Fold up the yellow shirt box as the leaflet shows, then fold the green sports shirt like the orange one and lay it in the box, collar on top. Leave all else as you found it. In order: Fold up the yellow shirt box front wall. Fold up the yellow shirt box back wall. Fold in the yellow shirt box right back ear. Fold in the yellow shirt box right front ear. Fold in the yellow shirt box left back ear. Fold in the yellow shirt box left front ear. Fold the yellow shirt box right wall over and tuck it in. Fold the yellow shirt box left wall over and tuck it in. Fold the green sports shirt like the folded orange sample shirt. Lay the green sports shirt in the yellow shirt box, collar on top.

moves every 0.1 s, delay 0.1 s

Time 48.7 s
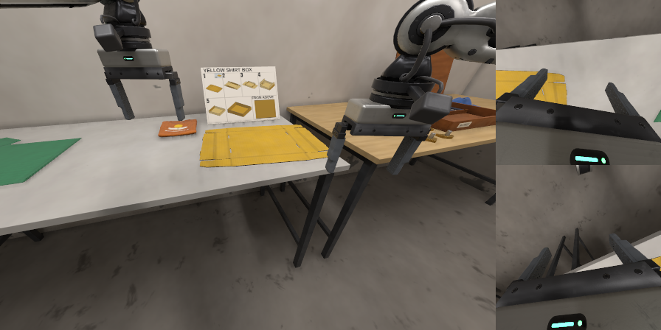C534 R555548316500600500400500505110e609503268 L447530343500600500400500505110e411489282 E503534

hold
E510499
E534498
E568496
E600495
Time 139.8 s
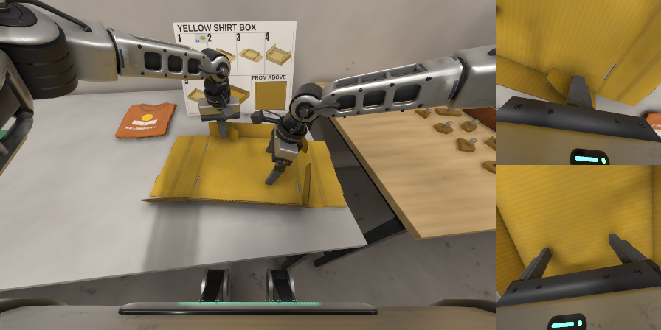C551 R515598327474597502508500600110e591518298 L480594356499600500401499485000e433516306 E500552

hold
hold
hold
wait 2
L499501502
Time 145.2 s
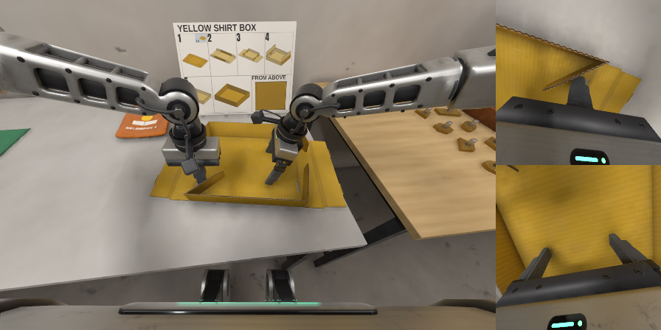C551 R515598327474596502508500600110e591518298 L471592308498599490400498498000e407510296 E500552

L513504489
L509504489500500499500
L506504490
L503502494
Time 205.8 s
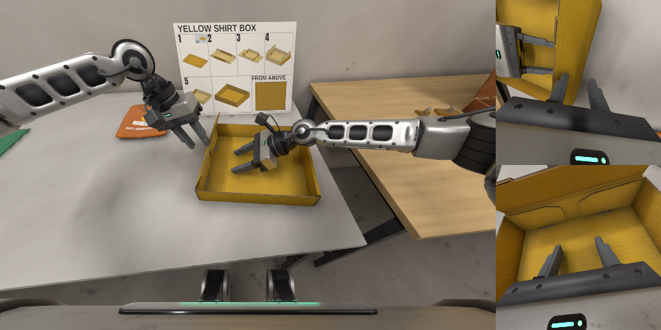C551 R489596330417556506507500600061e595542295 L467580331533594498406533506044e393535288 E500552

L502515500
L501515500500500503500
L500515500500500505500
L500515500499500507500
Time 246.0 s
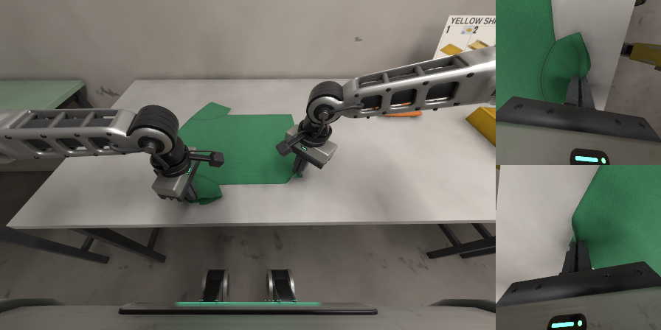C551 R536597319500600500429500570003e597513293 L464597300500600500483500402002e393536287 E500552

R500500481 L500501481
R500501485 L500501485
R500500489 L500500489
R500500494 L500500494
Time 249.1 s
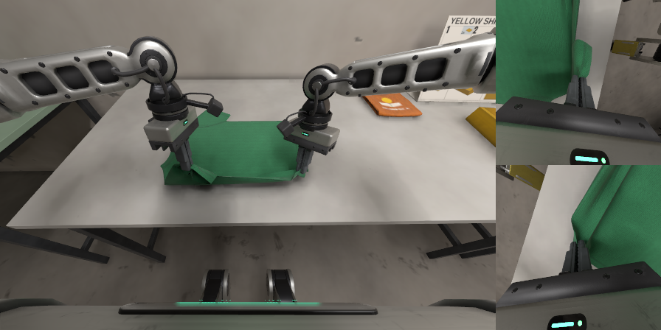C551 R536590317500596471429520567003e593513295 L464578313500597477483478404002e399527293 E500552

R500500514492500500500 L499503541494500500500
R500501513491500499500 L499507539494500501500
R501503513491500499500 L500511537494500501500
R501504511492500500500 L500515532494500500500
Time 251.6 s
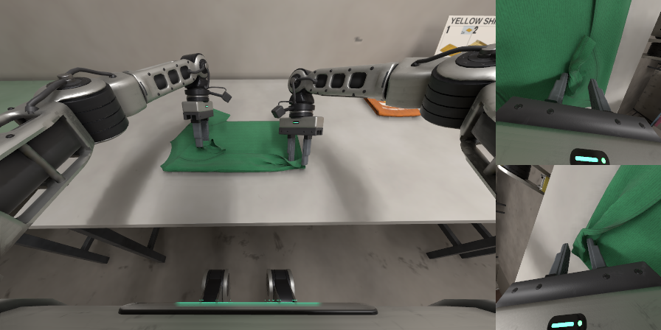C551 R537594326500579439429544556033e576527304 L463594346500587450483451414040e437537307 E500552

R500488510504500500500 L501488506503500500500
R500485514507500500500 L500484508507500500500
R500489510505500500500 L499488506
hold
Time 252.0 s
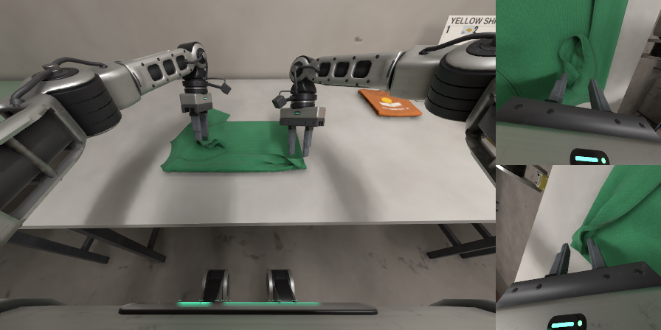C551 R537589331500583444429540558033e576524305 L463588349500590456483457412040e436534307 E500552

R500500501 L501501500500500500500
hold
hold
hold
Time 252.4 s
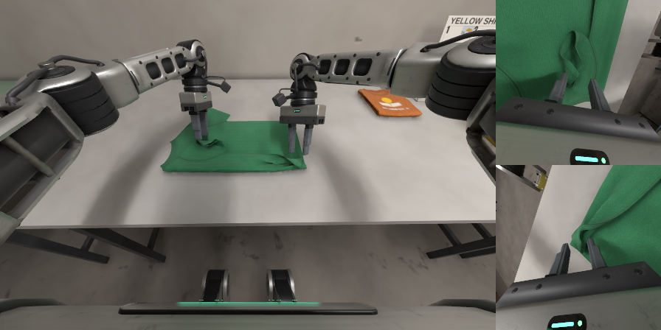C551 R537588331500583444429540559033e575523305 L463588349500590456483457411040e435533307 E500552

hold
R500500492505503498489 L501501494505499501486
R500500484510507496478e525480490 L502502487510498501471
R500499480513509495500e529477486 L502502483513498501500
R499499479514510495497 L503502483513498501497
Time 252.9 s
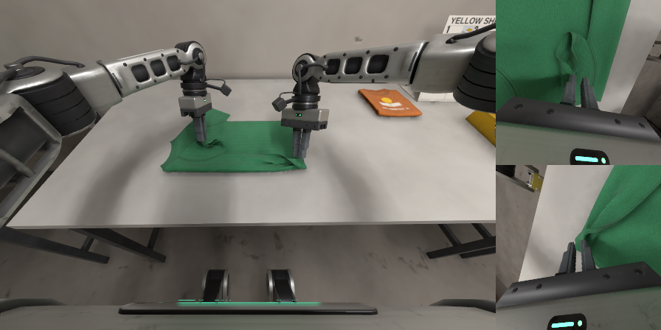C551 R537588327500588452435536567011e581519303 L464589345500594465485466407011e426533306 E500552

R499502482513510496500 L503504485512498500500
R500506486511510497494 L502507488510498500494
R500510488511510497500 L502511491509498500500
R500511489511510497500 L503511493509498500500
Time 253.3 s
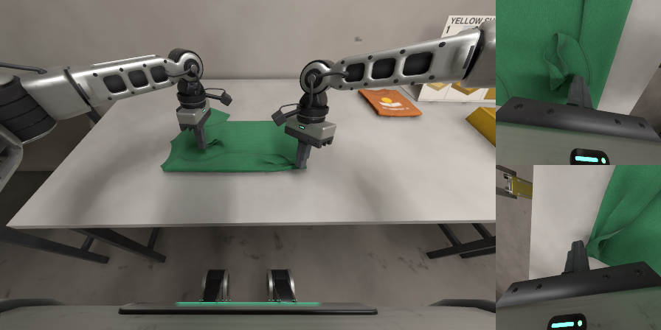C551 R536590320500595470449525582000e591512297 L465591339500598482488483402000e413532301 E500552

R499509494510510498500 L502509496507498500500
R500507501508509499500 L500507501505498500500
R501507505507509499500 L500507504505499500500
R500507506506509498500 L500506504505499500500
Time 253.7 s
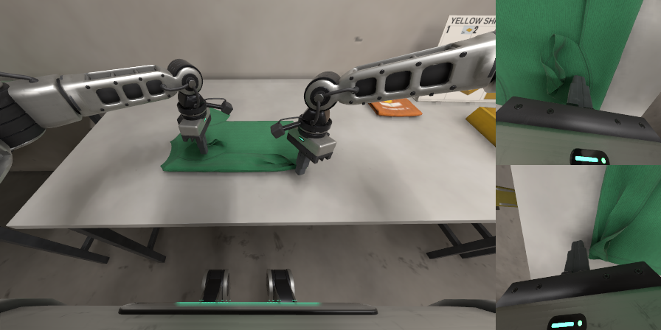C551 R536594318500599484462514591000e594510294 L466595339500600493491493401000e409533299 E500552

R501506509506508499500 L500504508504498500500
R502503514505508499500 L499502513502498500500
R503501517505508499500 L499501515502498500500
R503501517505508499500e497497501 L499501516502498500500
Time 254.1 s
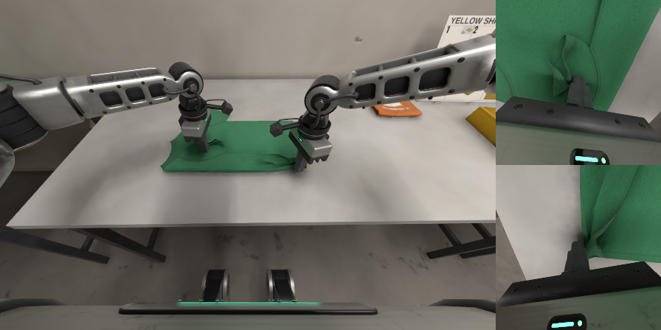C551 R537596323500600493474507596000e594510294 L465597343500600498493498400000e409534299 E500552

R503501517504508500500e496498502 L498501517502498500500
R503502519503508500500 L498500519501498500500
R503502520502508500500 L498500520500498500500
R503502520502508500500 L498501520500498500500
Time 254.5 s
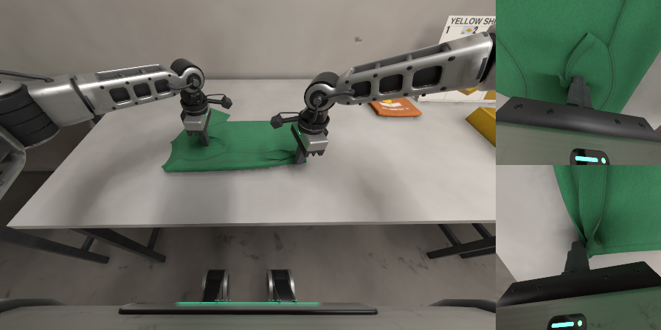C551 R538597331500600498486502599000e592510295 L465597351500600500497500400000e413534301 E500552

R503501521502508500500 L498501520501498500500
R504501522501507500500 L498500520501498500500
R504501522500507500500 L498500521
R503500522500508500500 L498500521500499500500
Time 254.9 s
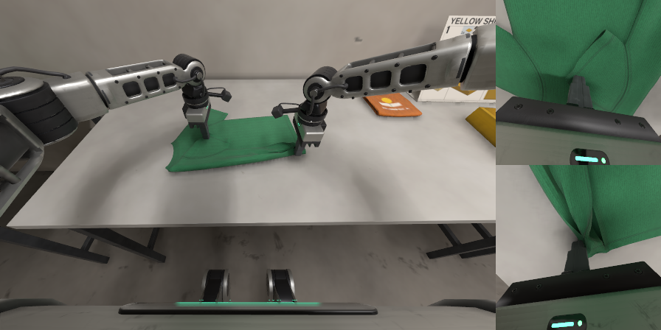C551 R540597340500600500498500600000e590512297 L464597360500600500500500400000e418535303 E500552

R502492521500511500500 L498493519500498500500
R502482519501514500500 L497483517500496500500
R501483512501510500500 L497483511
R500492504500504500500
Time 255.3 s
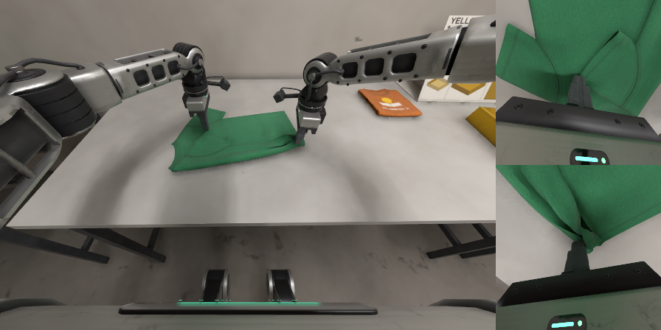C551 R541592349500600500515500599000e587513299 L463593368500600500504500400000e426533305 E500552

R500499501
L500500500
hold
R500500500500500500510 L500500500500499500510
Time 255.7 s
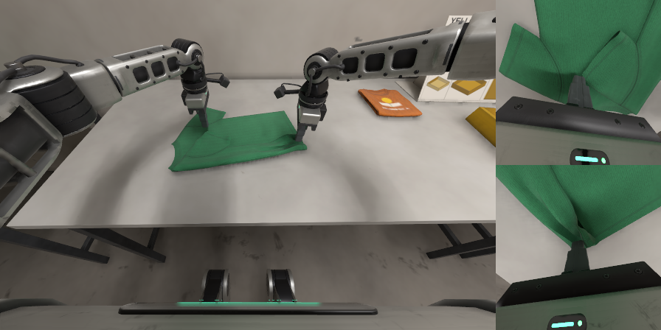C551 R541592349500600500517500599000e586512299 L463592368500600500503500400000e426532306 E500552

R500495501500498500507 L499499501500498500507
R500487503500495500510 L497498503500496500500
R498485509500492500500 L495496505500494500506
R496487515500489500505 L493494506500493500512
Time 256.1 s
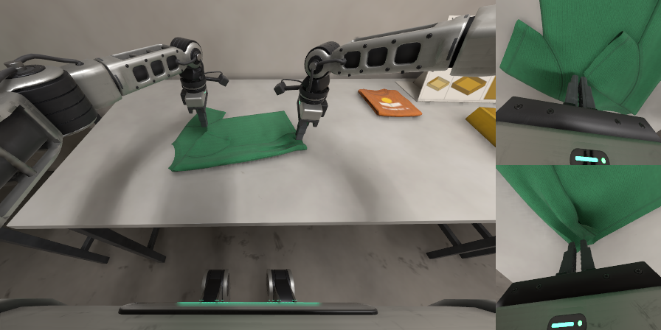C551 R541588351500600500512500599010e586511299 L462591369500600500508500400004e427532306 E500552

R493493521500487500500 L493494507500492500500
R492497526500486500505 L493495507500492500505
R492500527500487500500 L493495507500492500500
R493500526501488500500 L493495506500492500503
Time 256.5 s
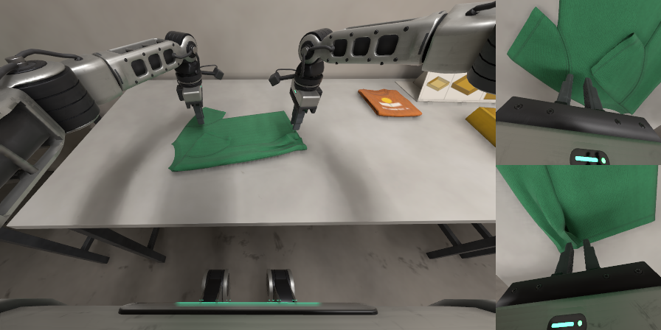C551 R538585360500600500492500600020e579513302 L458589372500600500520499402021e428531306 E500552

R494501522501490500500 L494495505501494501500
R495501517500492500500 L495496504501495501500
R497500510500495500500 L497498503500497500500
R498500504501498500503
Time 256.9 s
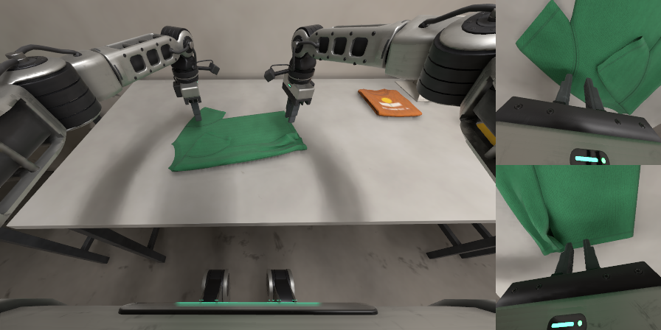C551 R535586369500600499478501598020e569518306 L456587374500600500529500404024e430530306 E500552

hold
hold
hold
hold
B502500500
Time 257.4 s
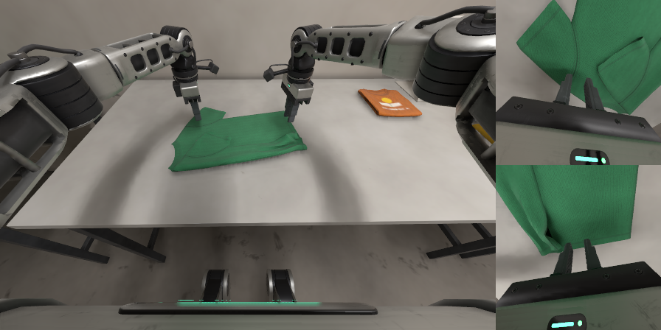C551 R535586369500600500478500597023e568519306 L456587374500600500529500404024e430530307 E500552

B512500500
B527500500
B541500501
B549500501
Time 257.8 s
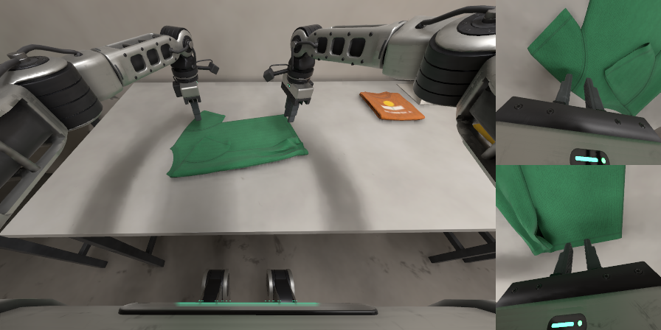C551 R535585370500600501478499597023e568519304 L456587374500600500529500404024e430530305 E500551

B548500501
B540500500
R500499499 B525500500
hold
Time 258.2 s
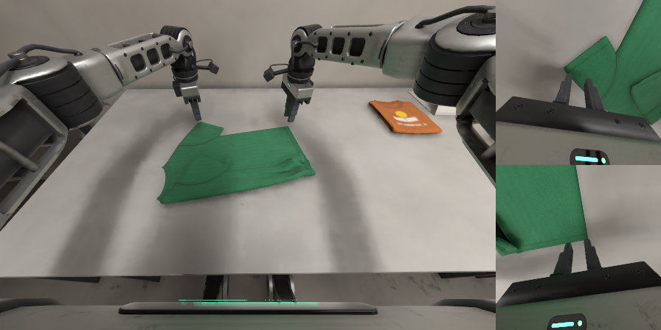C552 R535586369500600500478500597023e568519304 L456587374500600500529500404024e430530305 E500552

hold
hold
hold
hold
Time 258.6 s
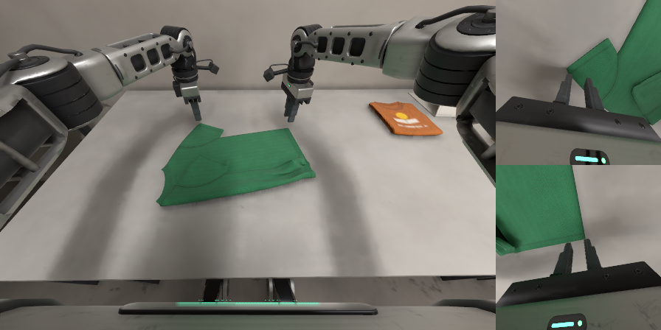C551 R535585369500600500478499597023e568519306 L456587374500600500529500404024e430530307 E500552

hold
R500508499 L500507500
R501516499 L500514500
R501520499 L500517500
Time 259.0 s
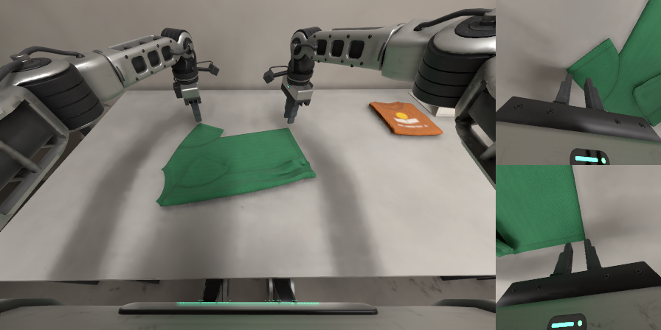C551 R535588369500600500478500597023e568519306 L456589374500600500529500404024e430530307 E500552

R501519499 L500516500
R501518499 L500516500
R501518499 L501515500
R501511499 L501510500
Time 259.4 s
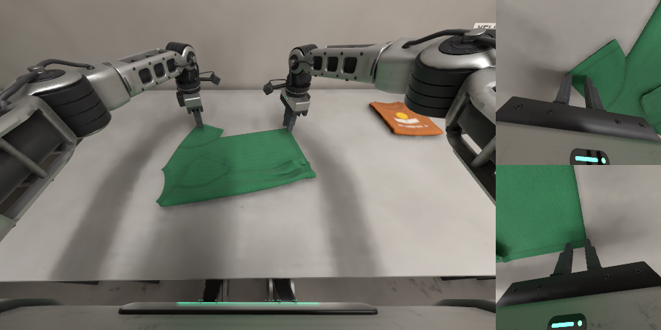C551 R536596369500600500478500597023e568524306 L456596374500600500529500404024e431534306 E500552

hold
R500500500500500500497
hold
hold
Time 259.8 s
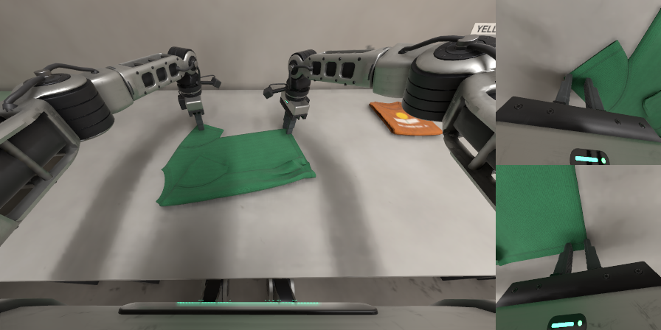C551 R536598369500600500478500597020e568525306 L456598374500600500529500404024e432535306 E500552

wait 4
R500501500500500500503 L499501500
R500503500 L499503500
R500504500 L500505500
R500503500500500499497 L501505500
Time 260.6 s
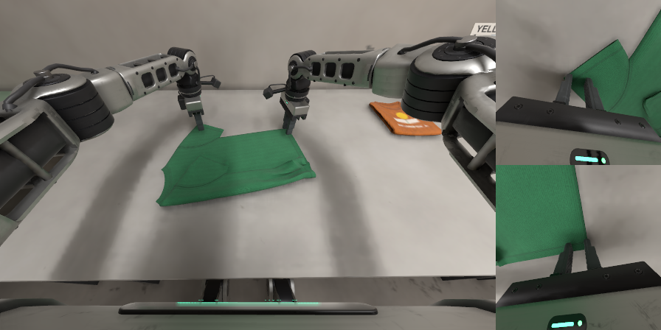C551 R536598369500600500478500597023e568525306 L456598374500600500529500404024e432535306 E500552

R500504500 L500505500
R500504500499500500497 L500506500500500500494
R500504499 L501506499
R500504498500500500496 L501505498499500500495
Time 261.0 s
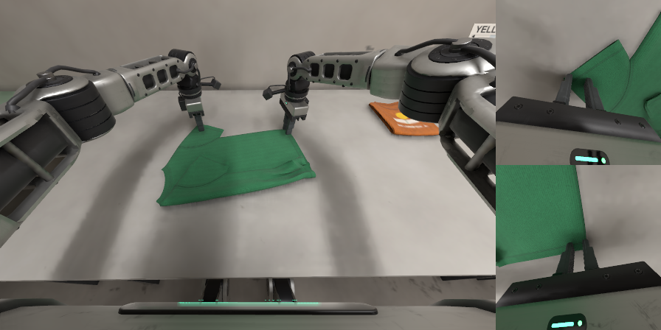C551 R536599369500600500478500597017e567526307 L456599374500600501529501404019e432536307 E500552

R500504498 L501505497
R500504497500500500496 L501505496499500500495
R501504497 L501505496
R501504497499500500497 L501505496499500500497
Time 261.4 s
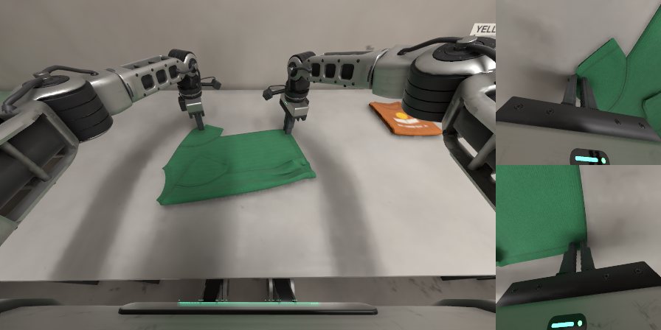C551 R536599368500600501478499597009e568525306 L456599373500600501529500404008e431536306 E500552

R501504496 L501505496
R501505497499500500495 L501505497
R501504497 L501504497
R501505498
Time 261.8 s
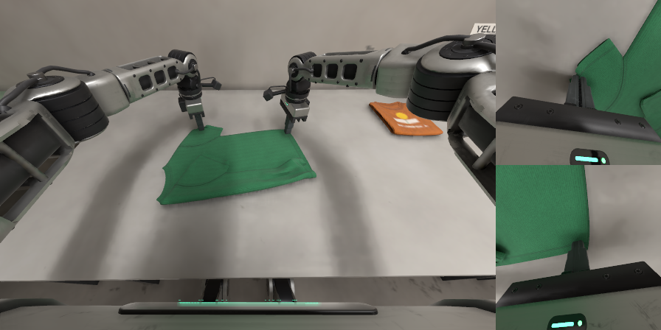C551 R536599367500600500478500597000e570525306 L457599373500600501529500404002e429536306 E500552

L500505498
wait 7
R501506499
hold
hold
R501505499
hold
hold
hold
hold
hold
R501506499
hold
hold
R501505499
hold
hold
hold
R501506499
hold
hold
R501505499
hold
hold
hold
R501506499
hold
hold
R501505499
hold
hold
R501506499
hold
hold
R501505499
hold
hold
R501506499
hold
hold
R501505499
hold
hold
R501506499
hold
hold
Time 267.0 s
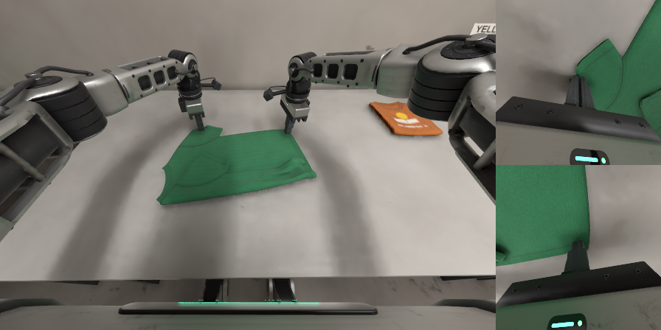C551 R536599367500600500478500597000e570525306 L457599372500600501529500404002e429536306 E500552

hold
R500500499500500500500
R501499498500500500536
R501499499
R501499499
hold
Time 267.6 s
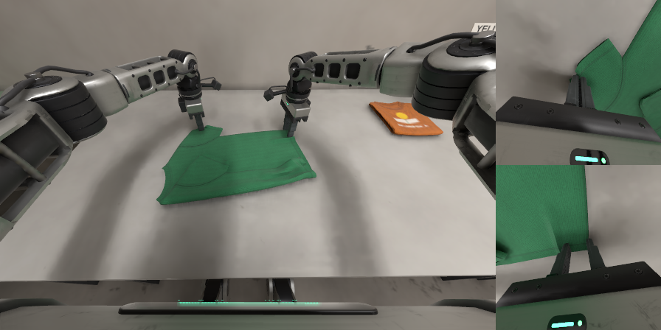C551 R536598366500600500478500597036e571524306 L457599372500600500529500404002e429536306 E500552

hold
hold
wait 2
R500501501498500500500
R500502501495500499500
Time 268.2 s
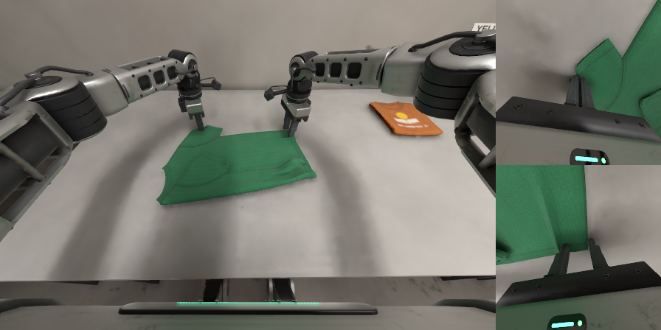C551 R536598366500600500478500597036e571524306 L457599372500600500529500404002e429536306 E500552

R500504500495500499500
R499504499
R500504500
R500504500
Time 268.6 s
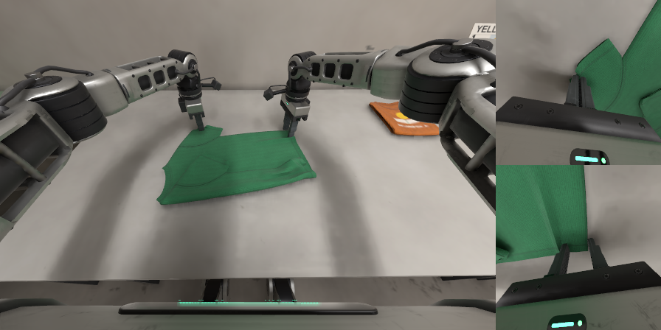C551 R536599366501600495478505597036e568526306 L457599372500600500529500404002e429536306 E500552

R500504499500500499493
hold
hold
R500505499499500500500
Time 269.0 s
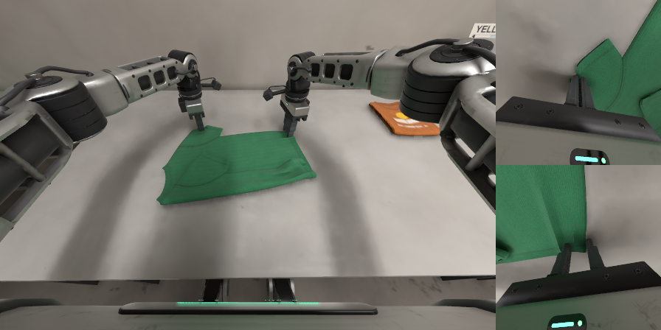C551 R536599366501600496478505597029e568526307 L457599372500600500529500404002e429536306 E500552

R500505499499500500494
hold
hold
hold
R501504499500500500494
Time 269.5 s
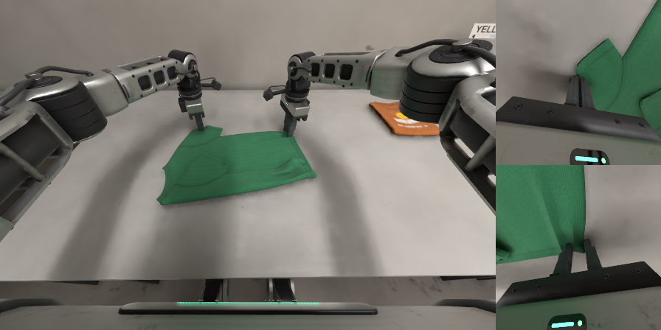C551 R536599366501600495478505597023e568526307 L457599372500600500529500404002e429536306 E500552

hold
R501505499
hold
R500504499499500500494
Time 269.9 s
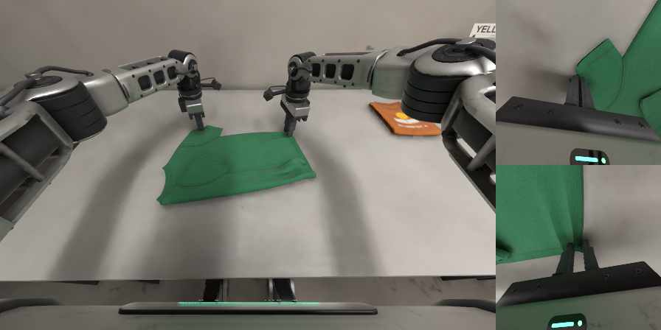C551 R536599366501600496478504598017e568526306 L457599372500600500529500404002e429536306 E500552

hold
hold
hold
R501504499500499500496
hold
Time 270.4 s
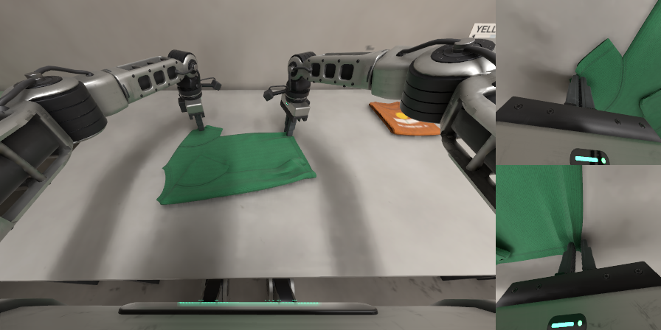C551 R536599366501600495478505598012e568526307 L457599372500600500529500404002e429536306 E500552

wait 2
R500505500
hold
R501505499
hold
R501505499500500500495
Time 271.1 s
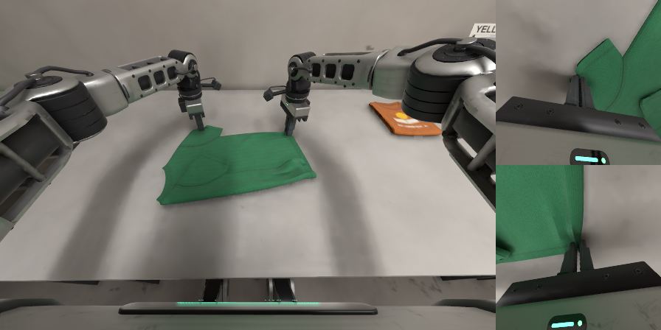C551 R537599365501600495478505597007e568526306 L457599372500600501529500404002e429536306 E500552

hold
hold
R500504500
hold
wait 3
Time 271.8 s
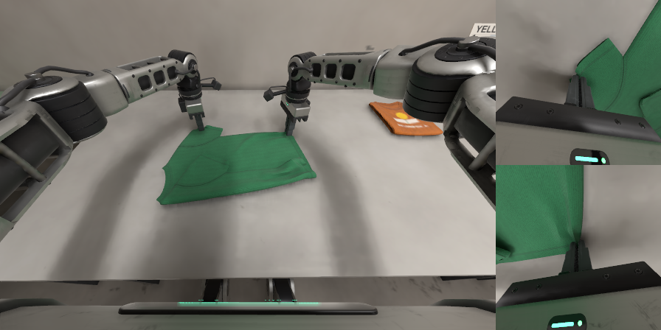C551 R537599365501600495478505597004e569525306 L457599372500600500529500404002e429536306 E500552

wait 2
R500502500 L501503499
R500500500502500500500 L501500499
R501497499503500501500 L501497498
R501495498504500501500 L500494498
R500496499 L500495499
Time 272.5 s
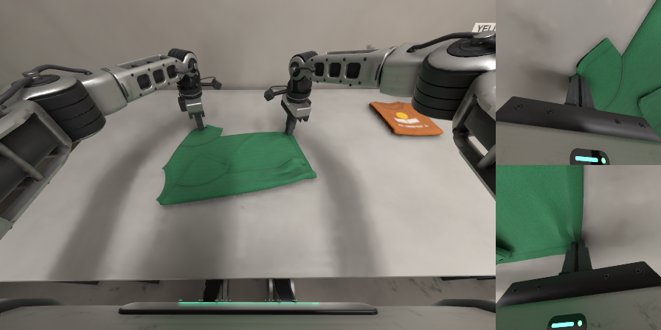C551 R537598365500600498478502597004e571524306 L457598371500600500529500404002e428535306 E500552

R500498500
hold
hold
R500499500502500501500 L500494500502500501500
R500498499504500501500 L500488499504500501500
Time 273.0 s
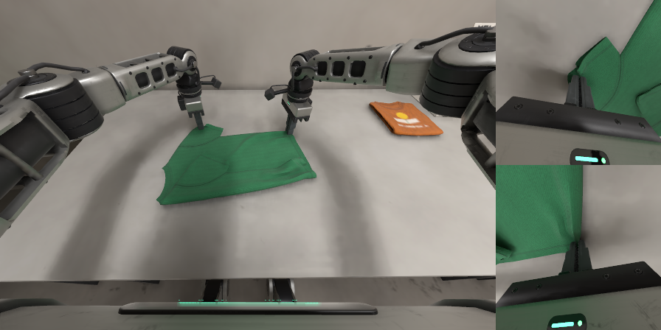C551 R537597365500600500478500597004e573523305 L457597371500600500529500404002e428535306 E500552

R501496499505501501500 L501485496505500501500
R501495499506500501500 L502485493505501501500
R501495498506500501500 L502483490505501501500
R501496496507500502500 L503481486505500501500
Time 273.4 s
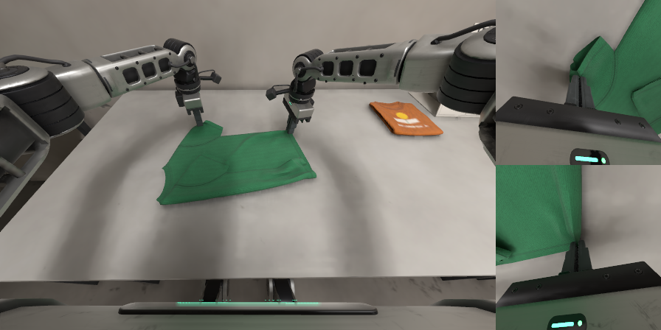C551 R537595364499600507478493597004e578520304 L457591370498600507528507404002e421531304 E500552

R501495495508500502500 L504482481506499501500
R502495494508500502500 L505483477507500501500
R502496493508500502500 L506485473507500502500
R502497492508500502500 L507487469506500502500
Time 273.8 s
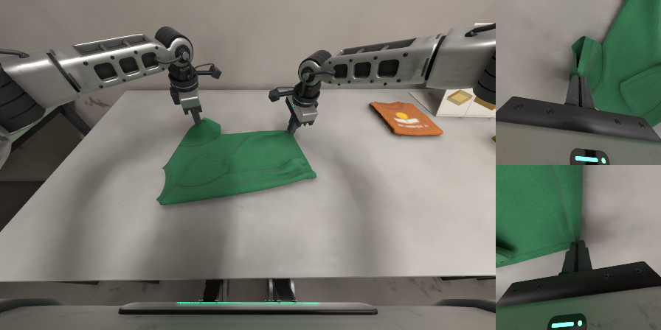C551 R537593362496598519478481596004e585516300 L459583362497599516528517406002e411527300 E500552

R502497491508500502500 L507491466506500502500
R502498490508500502500 L507494464507500502500
R503498490509500502500 L508498463507500501500
R503500490509500502500 L508501463507500501500
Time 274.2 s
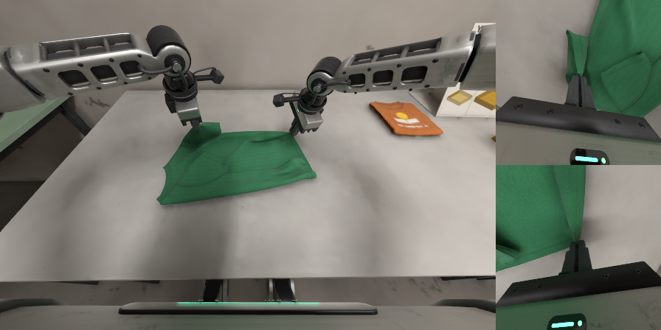C551 R538592358493595531479469593004e592513296 L462578347494596527528528408002e403525296 E500552

R502501491508500502500 L508505465507500502500
R502502491508500502500 L508509467507500502500
R502503492508500502500 L507512471506500502500
R501502494508500502500e512509493 L505513475506500502500
